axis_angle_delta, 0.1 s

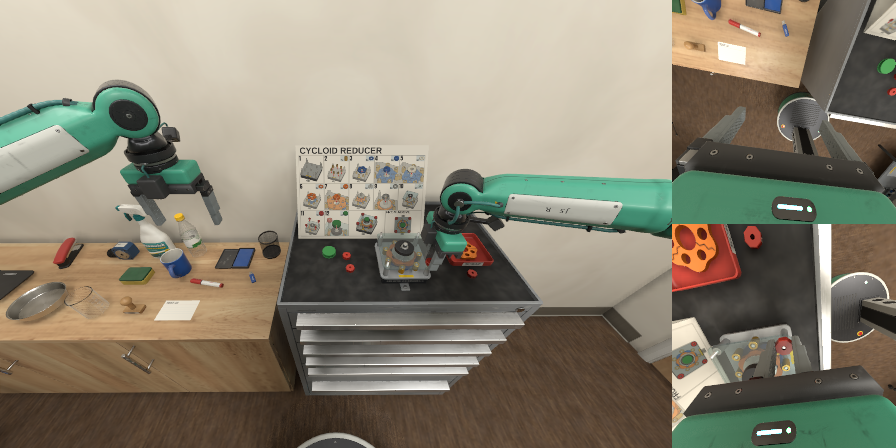R 514 -249 88, 0 1 -100, -100 1 0, 23. L 510 306 237, 0 0 -100, 0 -100 0, 110. Base. Camera 140 0 531, 76 -1 -64, -1 -100 0

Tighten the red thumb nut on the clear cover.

right position: 0.0 0.0 0.0; rotation: 0.00 0.02 -1.00 28.5; gripper: 1.2
left position: 0.0 0.0 0.0; rotation: 0.31 -0.95 -0.06 0.1
base: 0.0 0.0 0.0
